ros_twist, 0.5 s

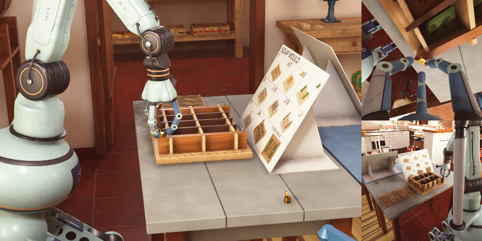R 292 -153 94, 0 0 -100, 52 -86 0, 33, tips 0 -28 147, 17 13 145, -21 12 147. Base. Camera 209 -1676 622, 9 95 -31, 99 -10 -3

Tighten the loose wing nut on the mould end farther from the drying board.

twist: {linear: {x: 0.004, y: -0.003, z: 0.008}, angular: {x: -0.01, y: -0.01, z: 0.40}}
gripper: {position: 0.032}
thumb: {thumb_x: 0.000, thumb_y: 0.012, thumb_z: -0.002}
index: {index_x: 0.008, index_y: 0.004, index_z: 0.003}
middle: {middle_x: 0.000, middle_y: 0.000, middle_z: 0.000}
cmd_vel: {linear: {x: 0.000, y: 0.000}, angular: {z: 0.000}}
